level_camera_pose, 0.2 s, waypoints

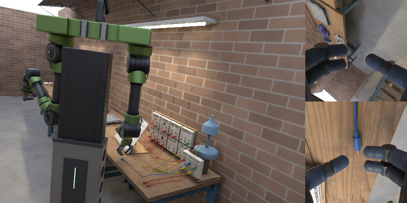R -126 758 1665, -12 98 13, -74 0 -68, 20, tips 0 -19 129, 12 18 130, -12 18 130. L -792 390 1611, 4 66 75, -70 55 -45, 24, tips 0 21 130, 12 -20 131, -12 -20 130. Base. Camera 808, 2 19 98, 99 -13 0
R468690666488598513426500432020t500500500i500500500m500500500 L302598653504566575430555455024t500500500i500500500m500500500 B500500500

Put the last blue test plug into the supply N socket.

R468695666488598513426500433013t500505498i500497499m500496499 L302598653504566575430555455025t500499500
